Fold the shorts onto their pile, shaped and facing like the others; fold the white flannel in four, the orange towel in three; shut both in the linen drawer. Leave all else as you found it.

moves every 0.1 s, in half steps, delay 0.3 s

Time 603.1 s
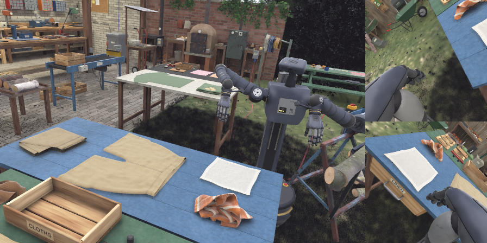C523 R583663662500600500480500402096t515488623i521606624m504606625r487607622l472604602e583606766 L688657585500600500520500598096t515512623i521394624m504394625r487393622l472396602e765641629

hold
B500500498
B500500493
B500500485
B500500477
R499500502 B500500469
L497500500 B500500462
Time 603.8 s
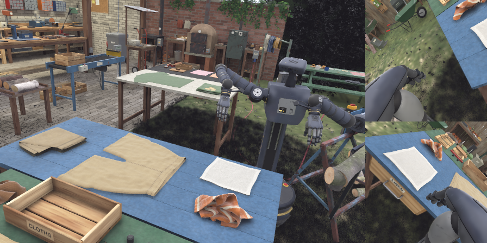C523 R582663664500600500479500402096t515488623i521606624m504606625r487607622l472604602e583606767 L686657585500600500521500598096t515512623i521394624m504394625r487393622l472396602e764641629

R499500502 B500500456
L499498502 B500500450
L499498502 B500500444
R500498503 B500500438
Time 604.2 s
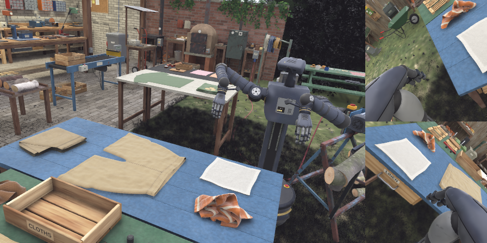C523 R577663674500600500471500404096t515488623i521606624m504606625r487607622l472604602e586606778 L673657587500600500529500596096t515512623i521394624m504394625r487393622l472396602e754641625

L499500502 B500500434
R500500503 B500500429
B500500425
B500500422
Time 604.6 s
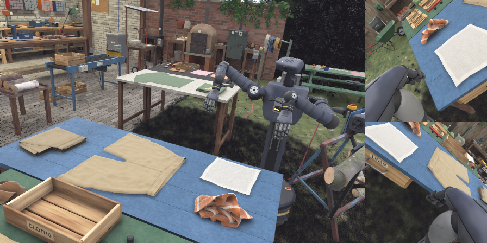C523 R566663701500600500453500412096t515488623i521606624m504606625r487607622l472604602e594606798 L645657597500600500547500588096t515512623i521394624m504394625r487393622l472396602e734641619

B500500420
B500500418
B500500416
B500500415
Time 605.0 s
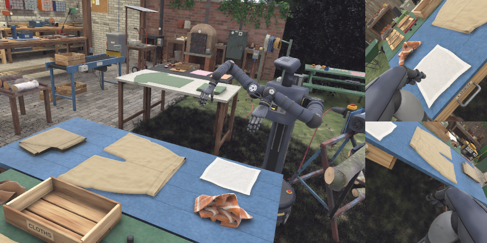C523 R561663735500600500435500424096t515488623i521606624m504606625r487607622l472604602e610606822 L614657616500600500565500576096t515512623i521394624m504394625r487393622l472396602e706641617

B500500415
B500500416
B500500418
B500500420
